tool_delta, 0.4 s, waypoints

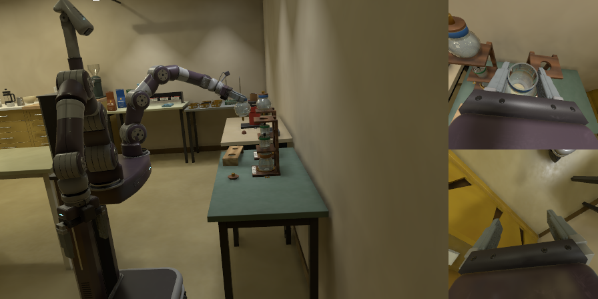R -411 454 776, 0 100 0, 56 0 83, 94. L 83 217 1742, 88 47 -12, -13 -1 -99, 56. Base. Camera 1303, -2 27 96, 100 8 0

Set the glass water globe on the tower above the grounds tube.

R500500500500500500500 L556552536500501500491 B500500500
